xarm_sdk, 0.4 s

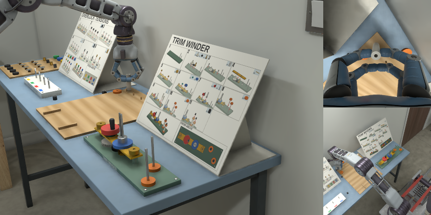R 394 -704 867, 1 0 -100, -64 -77 0, 11, tips 18 -15 129, 18 12 129, -18 6 126, -18 -6 125. Base. Camera -1006 -37 1335, 81 -47 -35, -51 -86 -4
arm.set_servo_cartesian([394.4, -703.7, 867.5, -179.9, -0.3, -40.0])
arm.set_gripper_position(77)
arm.move_thumb(17.6, -15.4, 129.3)
arm.move_index(18.4, 12.1, 129.3)
arm.move_middle(-18.4, 5.6, 125.7)
arm.move_ring(-18.4, -5.6, 125.5)
base.move(0.0, 0.0, 0.0)

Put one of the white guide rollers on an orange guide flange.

arm.set_servo_cartesian([391.6, -702.2, 875.5, -179.9, -0.3, -40.0])
arm.set_gripper_position(0)
arm.move_thumb(18.1, -5.1, 124.0)
arm.move_index(18.4, -4.9, 120.4)
arm.move_middle(-18.4, -4.5, 120.9)
arm.move_ring(-18.4, 3.6, 121.6)
base.move(0.0, 0.1, 0.0)
